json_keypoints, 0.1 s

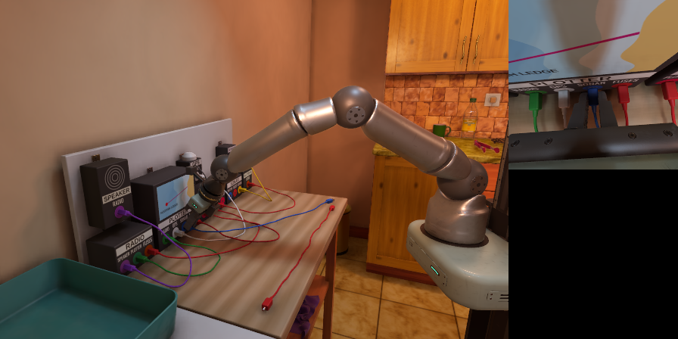R 794 -47 42, 52 -22 -82, -38 -92 0, 14. Base. Camera 569 856 454, 3 -96 -26, -100 -3 -1
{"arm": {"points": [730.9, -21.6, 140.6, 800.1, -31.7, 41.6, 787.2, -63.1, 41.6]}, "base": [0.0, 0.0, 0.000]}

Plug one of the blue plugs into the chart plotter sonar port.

{"arm": {"points": [729.8, -20.5, 140.4, 801.5, -25.0, 41.6, 783.9, -67.5, 41.5]}, "base": [0.2, -0.1, 0.000]}
